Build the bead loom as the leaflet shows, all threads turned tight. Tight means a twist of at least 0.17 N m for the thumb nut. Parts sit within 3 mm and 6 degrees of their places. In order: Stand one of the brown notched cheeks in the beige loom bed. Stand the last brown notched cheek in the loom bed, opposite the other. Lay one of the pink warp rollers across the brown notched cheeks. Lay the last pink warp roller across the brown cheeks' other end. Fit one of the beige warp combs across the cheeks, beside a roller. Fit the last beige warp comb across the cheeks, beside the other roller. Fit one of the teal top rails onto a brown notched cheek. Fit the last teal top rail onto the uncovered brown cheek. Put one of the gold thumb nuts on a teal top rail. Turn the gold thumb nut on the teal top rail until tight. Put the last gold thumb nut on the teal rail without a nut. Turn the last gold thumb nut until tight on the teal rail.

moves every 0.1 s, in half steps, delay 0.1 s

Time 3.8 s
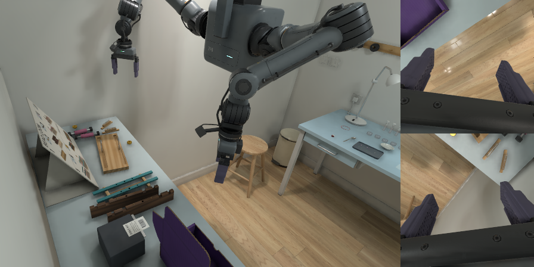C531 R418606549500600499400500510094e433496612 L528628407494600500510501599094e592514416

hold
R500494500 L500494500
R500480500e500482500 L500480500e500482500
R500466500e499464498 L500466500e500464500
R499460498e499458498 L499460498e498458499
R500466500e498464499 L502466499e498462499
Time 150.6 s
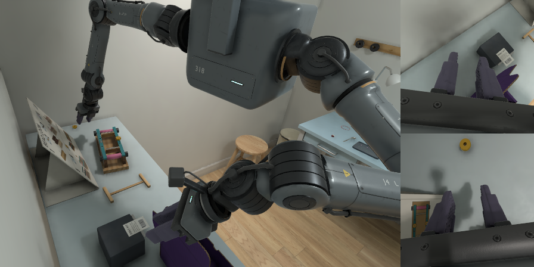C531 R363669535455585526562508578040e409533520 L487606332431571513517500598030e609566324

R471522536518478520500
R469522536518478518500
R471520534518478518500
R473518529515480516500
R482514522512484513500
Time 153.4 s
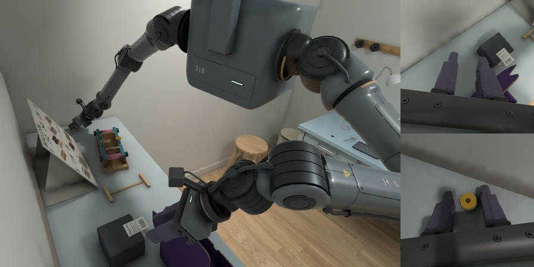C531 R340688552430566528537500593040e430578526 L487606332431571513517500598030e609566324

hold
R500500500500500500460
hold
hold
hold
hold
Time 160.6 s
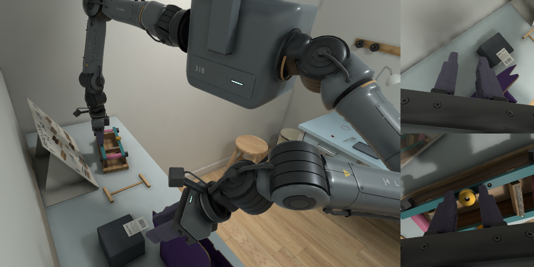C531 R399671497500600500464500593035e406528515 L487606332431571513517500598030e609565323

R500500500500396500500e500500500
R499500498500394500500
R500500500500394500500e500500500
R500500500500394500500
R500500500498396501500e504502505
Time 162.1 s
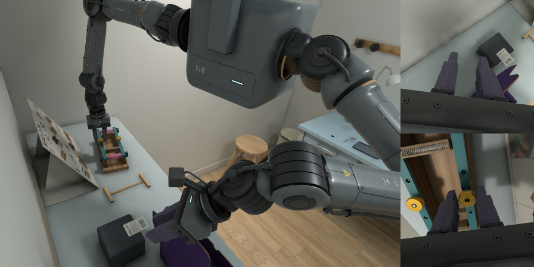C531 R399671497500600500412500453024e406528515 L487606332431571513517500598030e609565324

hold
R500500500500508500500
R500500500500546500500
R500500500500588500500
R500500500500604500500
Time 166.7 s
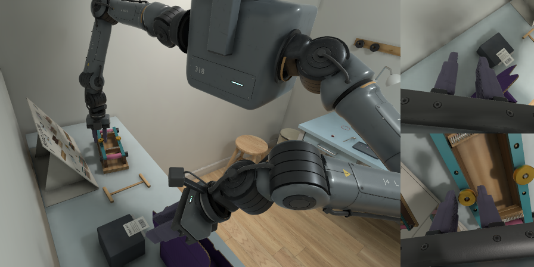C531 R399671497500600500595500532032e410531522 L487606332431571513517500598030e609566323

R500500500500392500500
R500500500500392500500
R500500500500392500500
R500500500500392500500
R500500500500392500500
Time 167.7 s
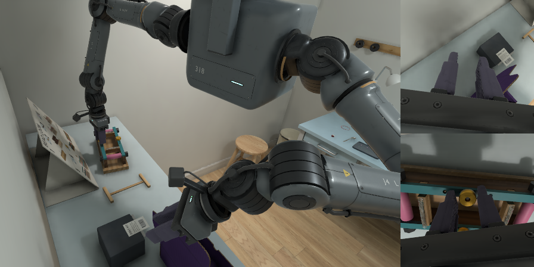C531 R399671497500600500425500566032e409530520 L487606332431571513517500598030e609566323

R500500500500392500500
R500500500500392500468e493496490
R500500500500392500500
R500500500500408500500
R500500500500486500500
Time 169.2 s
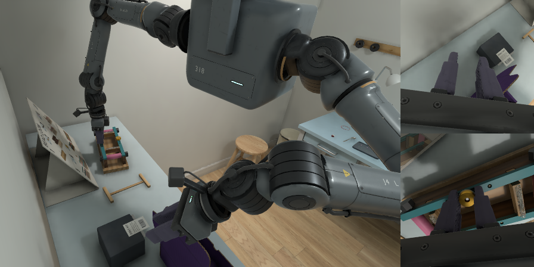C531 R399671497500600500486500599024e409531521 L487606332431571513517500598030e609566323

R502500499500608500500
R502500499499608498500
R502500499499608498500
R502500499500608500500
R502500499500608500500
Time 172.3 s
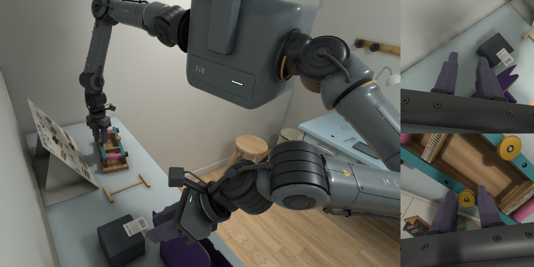C531 R399672497500600500598500481032e410532522 L487606332431571513517500598030e609565323

R500500500500392500500
R500500500500392500500
R500500500500392500500
R500500500500394500500
R500500500498392501500
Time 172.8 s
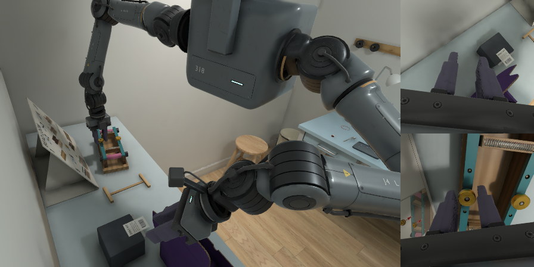C531 R399672497500600500566500575032e410532522 L487606332431571513517500598030e609565323

R500500500498392501500
R500500500500392500500
R500500500500392500500
R500500500500392500500e493496492
R500500500500392500500
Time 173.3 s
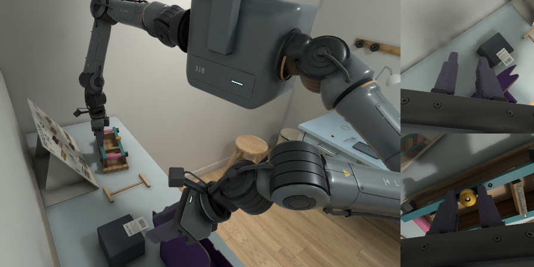C531 R399672497500600500468500595032e410531521 L487606332431571513517500598030e609565323

R500500500500392500500
R500500500500392500500
R500500500500394500500
R500500500498394501468
R500500500498392501500
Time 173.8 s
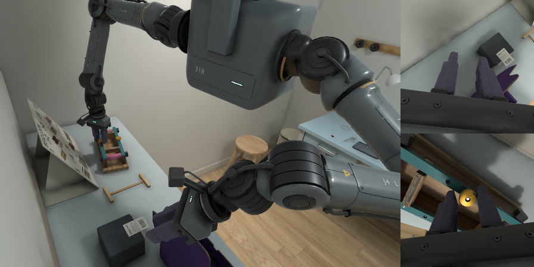C531 R399672497500600500402500521032e408531520 L487606332431571513517500598030e609566323

R500500500500406500500
R500500500500484500500
R500500500500566500500
R500500500500602500500
R500500500500608500500
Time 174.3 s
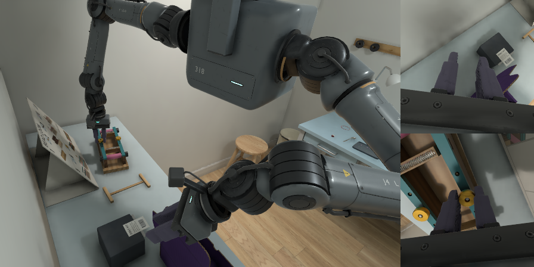C531 R399672497500600500401500486024e408530519 L487606332431571513517500598030e609566323

R500500500500608500500
R502500499500608500500
R502500499500608500500
R502500499499608498500
R502500499499608498500
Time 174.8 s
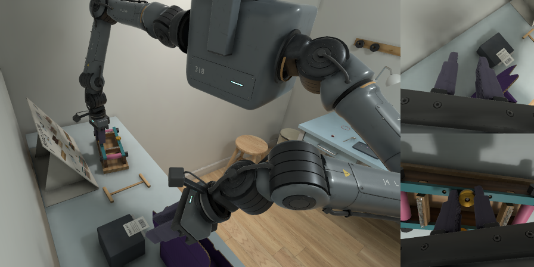C531 R399672497500600500438500578024e409531521 L487606332431571513517500598030e609566323

R502500499500608500500
R502500499500608500500
R502500499500608500500
R502500499500608500500
R502500499499608498500
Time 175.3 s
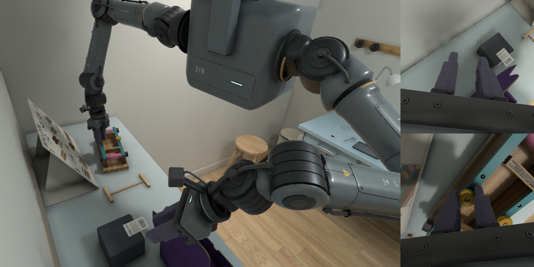C531 R399672497500600500536500593024e410532522 L487606332431571513517500598030e609566323

R502500499500608500500
R502500499500608500500
R502500499500608500500
R502500499500608500500
R502500499500608500500
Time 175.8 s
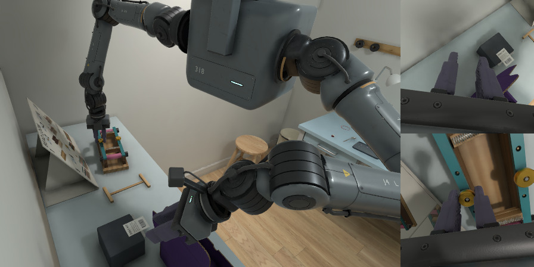C531 R399672497500600500599500516024e411532523 L487606332431571513517500598030e609566323

R502500499500608500500
R500500500500608500500
R500500500500608500500
R500500500500608500500
R500500500500608500510
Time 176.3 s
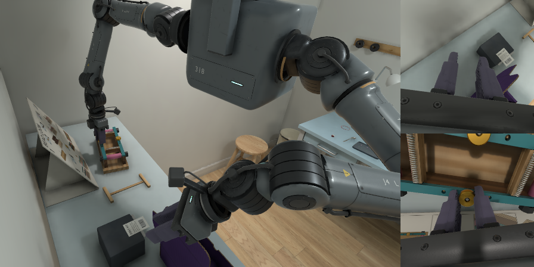C531 R399672497500600500563500423024e411533523 L487606332431571513517500598030e609566323

R500500500500608500508
R500500500500600500500
R500500500500562500500
hold
hold
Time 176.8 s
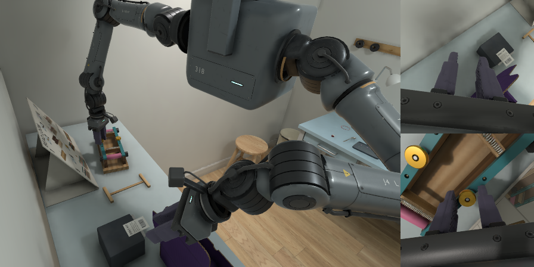C531 R399672497500600500480500402033e411533524 L487606332431571513517500598030e609566323

R500500500500500500500
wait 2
R500500500500454500500
R500500500500408500500
R500500500500394500500
R500500500500392500500
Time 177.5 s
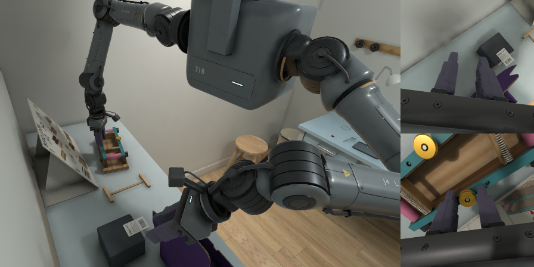C531 R399672497500600500513500401032e411533524 L487606332431571513517500598030e609566323

R500500500500392500500
R500500500500392500500
R500500500500392500500e494494493 Le501500502
R500500500500392500500
R500500500500392500500
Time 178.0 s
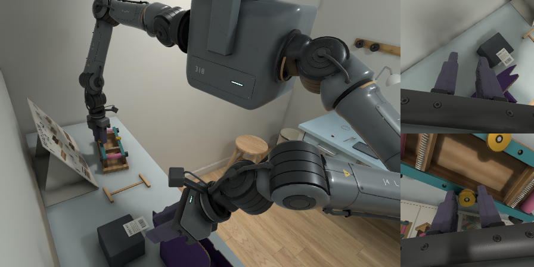C531 R399672497500600500592500461032e410532523 L487606332431571513518500598030e609566323

R499500498498392501500
R500498500500392500500
R500500500500392500500
R500500500500392500500
R500500500500392500500
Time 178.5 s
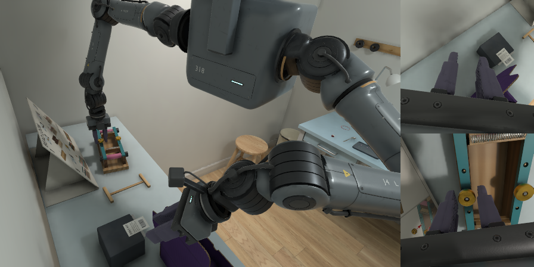C531 R399672497500600500580500560032e410532522 L487606332431571513517500598030e609566324

R500500500500392500500
R500500500500392500500
R500500500498392501500
R500500500498394501500
R500500500500392500500
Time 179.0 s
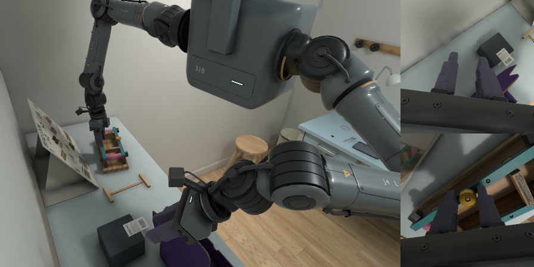C531 R399672497500600500488500599032e410532521 L487606332431571513517500598030e609566324

R500500500500392500500
R500500500500392500500
R500500500500392500500e493496492
R500500500500392500500
R500500500500392500468
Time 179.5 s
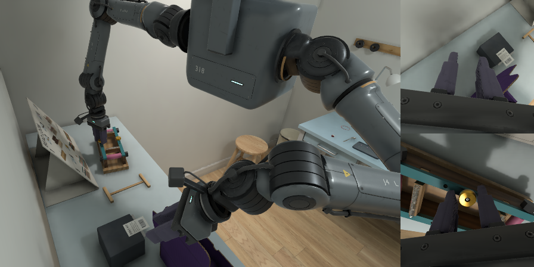C531 R399672497500600500408500540032e409531520 L487606332431571513517500598030e609566323

R500500500500392500500
R500500500500408500500
R500500500500486500500
R500500500500566500500
R500500500500602500500
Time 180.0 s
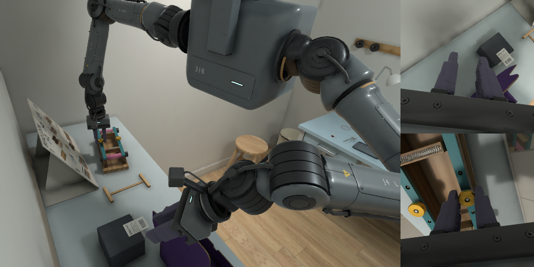C531 R399672497500600500405500469024e408531519 L487606332431571513517500598030e609566323

R500500500500608500500
R502500499500608500500
R502500499500608500500
R502500499500608500500
R502500499500608500500
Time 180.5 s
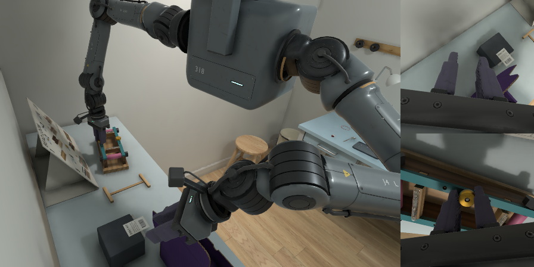C531 R399672497500600500423500564024e409531521 L487606332431571513517500598030e609566323

R502500499500608500500
R502500499500608500500
R502500499500608500500
R502500499500608500500
R502500499500608500500
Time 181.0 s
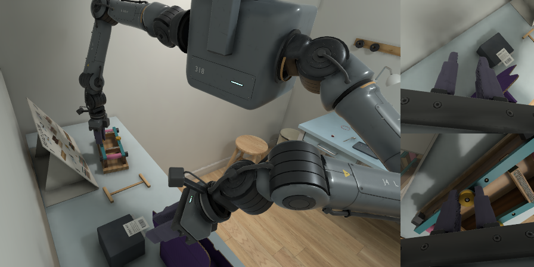C531 R399672497500600500517500599024e410532522 L487606332431571513517500598030e609566323

R502500499500608500500
R502500499500608500500
R502500499500608500500
R502500499500608500500
R502500499500608500500
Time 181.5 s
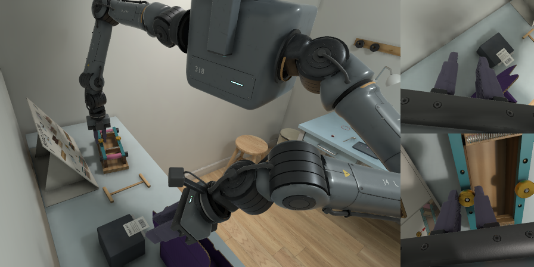C531 R399672497500600500593500536024e410532523 L487606332431571513517500598030e609566323

R502500499500608500500
R502500499500608500500
R502500499500608500500
R502500499500608500500
R502500499500608500500
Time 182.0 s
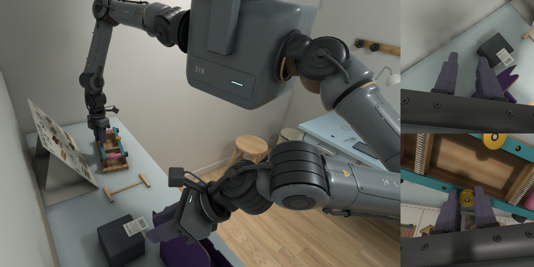C531 R399672497500600500578500437024e411533523 L487606332431571513517500598030e609566323

R500500500500608500510
R500500500500608500507
R500500500500600500500
R500500500500562500500
hold
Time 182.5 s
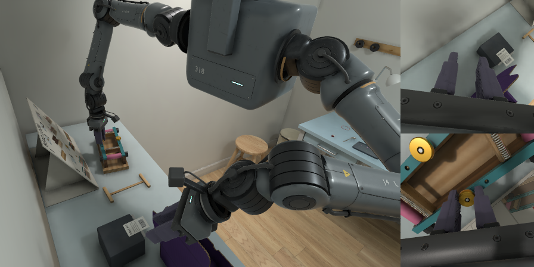C531 R399672497500600500488500401027e411533524 L487606332431571513517500598030e609566323

hold
hold
hold
hold
R500500500500454500500
R500500500500408500500
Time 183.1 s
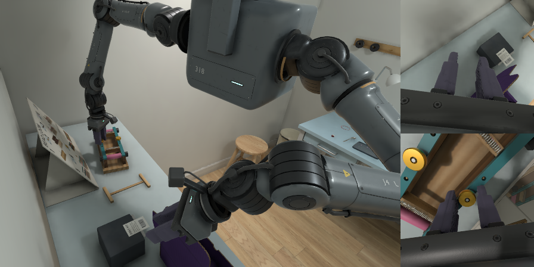C531 R399672497500600500484500401031e411533524 L487606332431571513517500598030e609566323

R500500500500394500500
R500500500500392500500
R500500500500392500500
R500500500500392500500
R500500500500392500500
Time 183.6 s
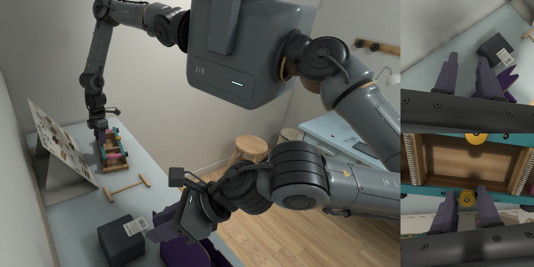C531 R399672497500600500576500435031e411533523 L487606332431571513517500598030e609566323

R500500500500392500500
R500500500500392500500e494496493 Le501500502
R500500500500392500500
R500500500500392500500
R499500498500394500500
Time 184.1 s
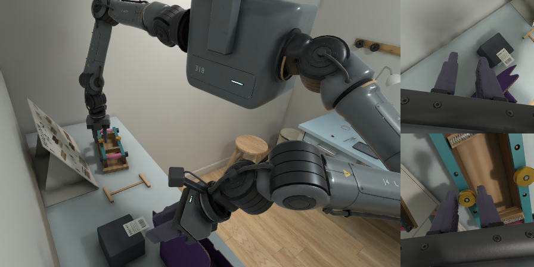C531 R399672497501600500594500533031e410532522 L487606332431571513517500598030e609566324

R500498500500392500500
R500500500498392501500
R500500500498392501500
R501500502500392500500
R500500500500392500500
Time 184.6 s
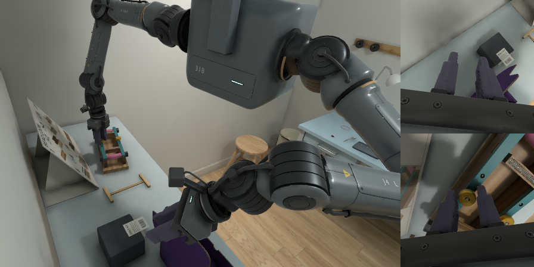C531 R399672497500600500519500598031e410532522 L487606332431571513517500598030e609566324

R500500500500392500500
R500500500500392500500
R500500500500392500500
R500500500498394501500
R500500500498394501500
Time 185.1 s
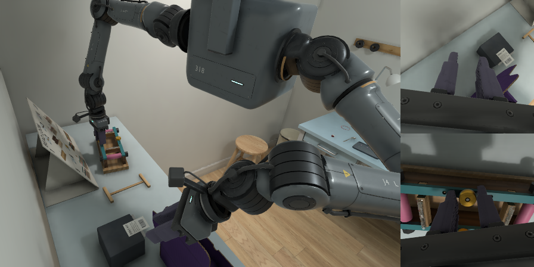C531 R399672497501600500425500566031e410532521 L487606332431571513517500598030e609566324

R500500500500392500500e493496492
R500500500500392500469
R500500500500392500500
R500498500500406500500
R500500500500484500500
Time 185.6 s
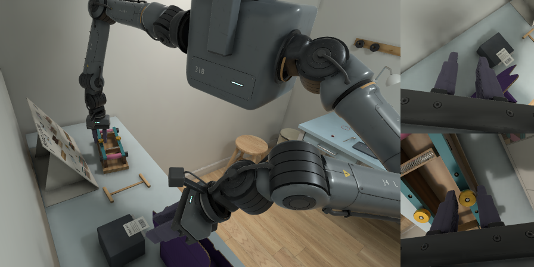C531 R399672497500600500404500471031e408531519 L487606332431571513517500598030e609566324

R500500500500566500500
R500500500500602500500
R500500500500608500500
R500500500500608500500
R502500499500608500500
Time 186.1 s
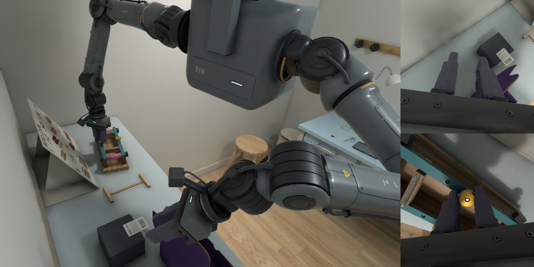C531 R399672497501600500407501537024e409531520 L487606332431571513517500598030e609566324

R502500499500608500500
R502500499500608500500
R502500499500608500500
R502500499500608500500
R502500499500608500500
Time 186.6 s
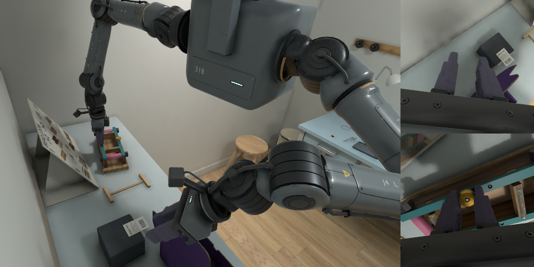C531 R399672497500600500485500599024e410532522 L487606332431571513517500598030e609566324

R502500499500608500500
R502500499500608500500
R502500499500608500500
R502500499499608498500
R502500499499608498500
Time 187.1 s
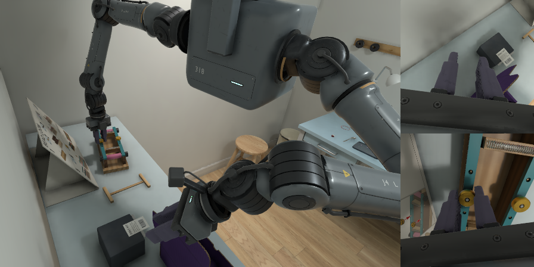C531 R399672497500600500578500562024e410532523 L487606332431571513517500598030e609566324

R502500499500608500500
R502500499500608500500
R502500499499608498500
R502500499499608498500
R502500499499606498500
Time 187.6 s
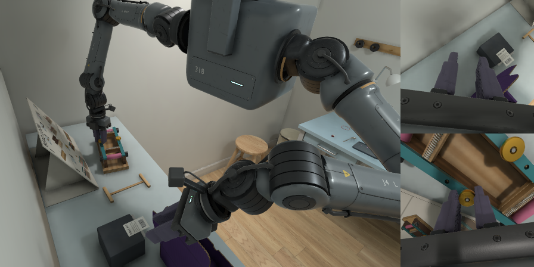C531 R399672497500600500593500464024e411533523 L487606332431571513517500598030e609566324

R502500499499608498500
R500500500499608498500
R500500500499608498510
R500500500500608500508
R500500500500602500500
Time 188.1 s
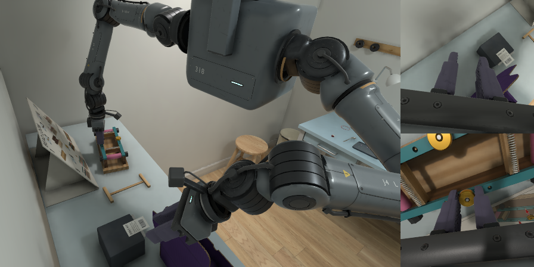C531 R399672497500600500517500402024e411533524 L487606332431571513517500598030e609566324

R500500500500564500500
hold
hold
hold
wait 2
R500494500500484500500
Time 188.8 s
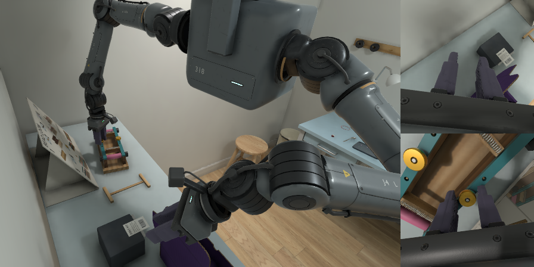C531 R399672497500600500479500402032e411533524 L487606332431571513517500598030e609566324

R500488500500468500500
R500486500500462500500e493482492
R500488500500456500500e493482490
R500492500500434500500
R499498498498410501481
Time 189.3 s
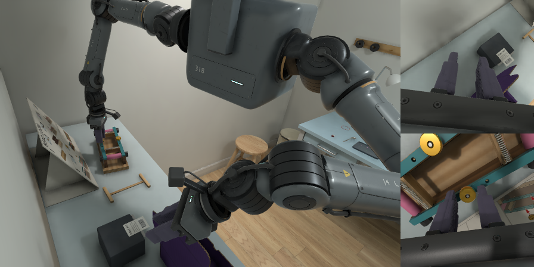C531 R399669497500600500515500401032e410530522 L487606332431571513518500598030e609566324

R500500500500398500500
R500500500500396500500
R500500500500396500500
R500500500500396500500
R500500500500396500500
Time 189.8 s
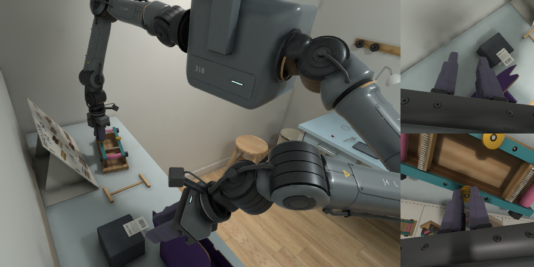C531 R399669497500600500590500457013e410529521 L487606332431571513517500598030e609566324

R500500500500396500500
R500500500500396500500
R500500500500396500500
R498500501500396500500
R500500500500406500500e493496490
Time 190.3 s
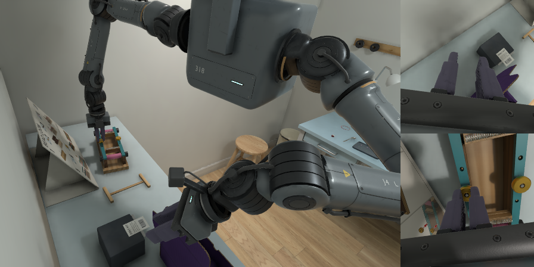C531 R399669497501600500585500553013e409528521 L487606332431571513517500598030e609566324

R500504500500456500500
R500510500500510500500
R500512500500536500500
R501514502500540500500
R502518501500540500500
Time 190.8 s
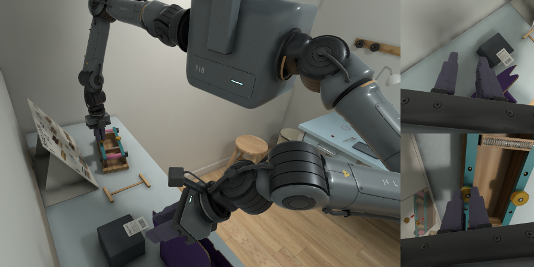C531 R399670496501600500577500564012e409529520 L487606332431571513517500598030e609566324

R503522503500544500500
R505524503500564500500
R507524502500588500500
R507524502500598500500
R508524500500600500500
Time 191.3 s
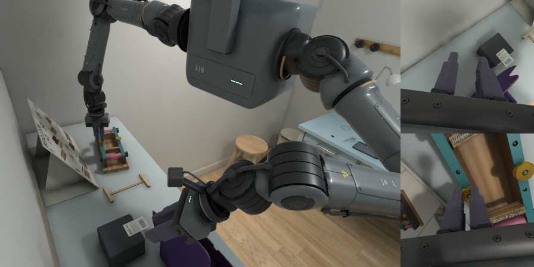C531 R398670497500600500600500509013e409530521 L487606332430571513517500598030e609566324

R508524500500598500500
R508524500500598500500
R508524500500600500500
R508524498500594500500
R508520498500558500500
